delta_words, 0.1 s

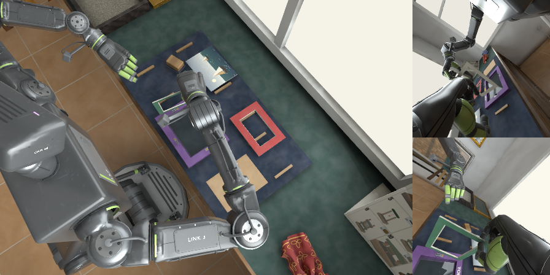R -73 810 419, -9 95 31, -29 -32 90, 0, tips 17 38 106, 19 51 108, 6 45 63, -10 43 56, -22 42 51. L -263 874 508, 45 89 -4, -58 33 74, 30, tips 16 -16 107, 16 -78 108, 6 -44 74, -10 -40 66, -21 -39 59. Base. Camera 1042, -1 95 31, 100 1 0

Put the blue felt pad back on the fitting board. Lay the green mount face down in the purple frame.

R right 21 down 2 near 37 tipaway 7 cw 4 tipleft 4 open 1t502516490i503485489m500499501r500500500l501499501 L right 0 tipaway 0 open 1t499500499i500501500m500500499r500500500l501500499 B500500500
